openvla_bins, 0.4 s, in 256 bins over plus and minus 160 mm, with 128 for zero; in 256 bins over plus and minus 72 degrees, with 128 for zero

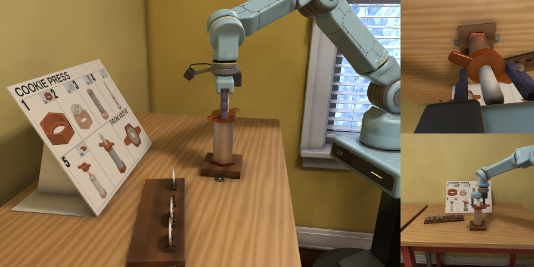R 61 -67 913, 0 94 33, -4 33 -94, 61. Base. Camera 1256, 0 -95 -33

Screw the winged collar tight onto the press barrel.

132 128 127 128 145 134 182 128 128 128
